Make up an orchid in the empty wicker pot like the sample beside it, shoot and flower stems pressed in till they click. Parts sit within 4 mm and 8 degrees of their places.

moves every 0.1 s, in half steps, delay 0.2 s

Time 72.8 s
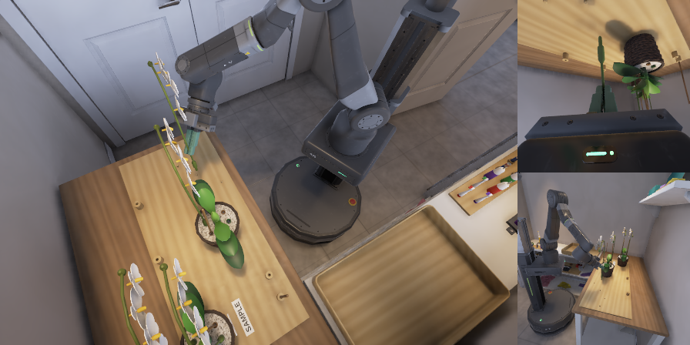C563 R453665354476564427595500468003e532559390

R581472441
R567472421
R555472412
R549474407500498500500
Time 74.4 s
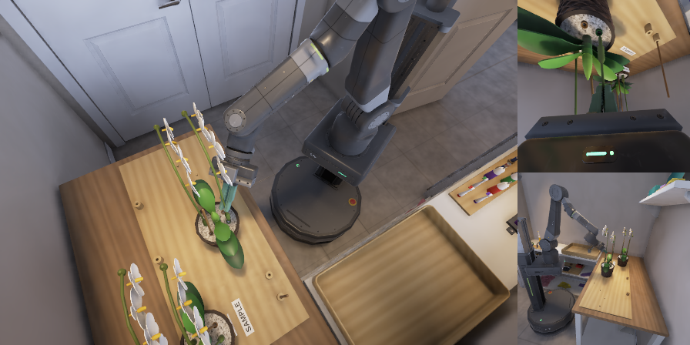C563 R481658307476564427595500469003e555550373

hold
R500508500
R500516500500498500500
R501522502
R503522500
R503526500
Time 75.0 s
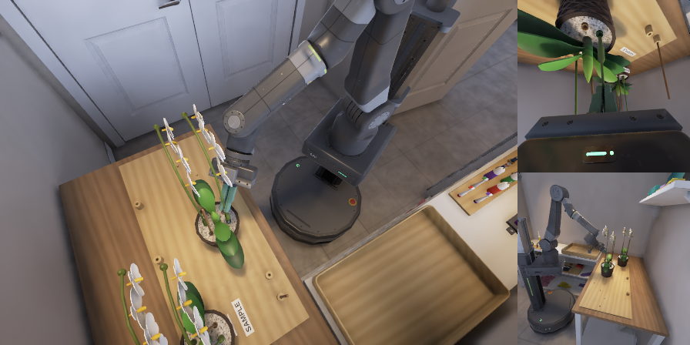C563 R481660307477564427595500469003e553551372

R503530500
R501528502
R502520499
R502518499
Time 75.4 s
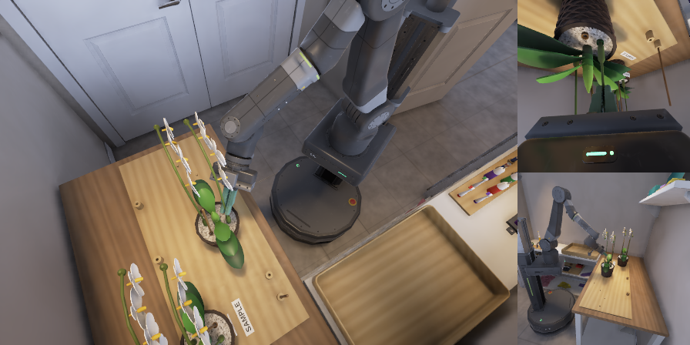C563 R481665307477564427595500470003e549553371

R502526496500500500500
R501532494
R501536494
hold
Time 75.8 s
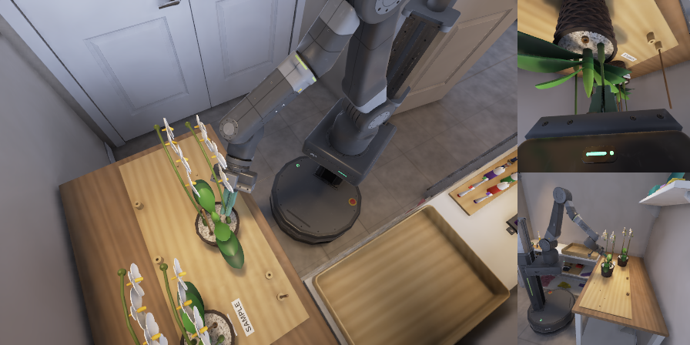C563 R481667307476563426595500470003e547554370

R499536496
hold
hold
R502520499
